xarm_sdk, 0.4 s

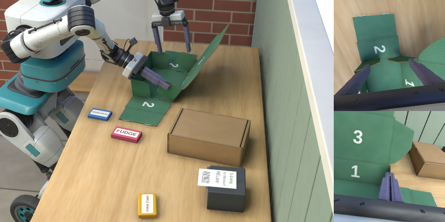R 545 -27 859, 90 2 -44, 2 -100 0, 2. L 495 220 885, 19 0 -98, 98 3 19, 118. Base. Camera 1068 -1587 1869, -26 78 -57, 95 32 1
right.set_servo_cartesian([545.1, -26.7, 858.8, -180.0, -63.9, 0.9])
right.set_gripper_position(12)
left.set_servo_cartesian([495.4, 220.3, 884.6, 168.8, 0.3, 91.7])
left.set_gripper_position(782)
base.move(0.0, 0.0, 0.0)

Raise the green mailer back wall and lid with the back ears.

right.set_servo_cartesian([545.5, -25.8, 858.5, -179.9, -64.5, 0.9])
right.set_gripper_position(158)
left.set_servo_cartesian([496.0, 220.6, 864.5, 174.0, 0.0, 91.2])
left.set_gripper_position(792)
base.move(0.1, 0.1, 0.0)
